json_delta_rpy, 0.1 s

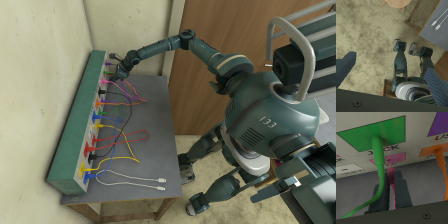R 512 -578 64, 58 -15 -80, -25 -97 0, 10. L 339 280 445, 0 0 -100, 0 -100 0, 110. Base. Camera 560 211 740, -33 -55 -76, -93 34 15

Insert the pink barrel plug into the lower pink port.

{"right": {"position": {"x": 2.8, "y": -0.8, "z": -0.2}, "grip": 0.00}}
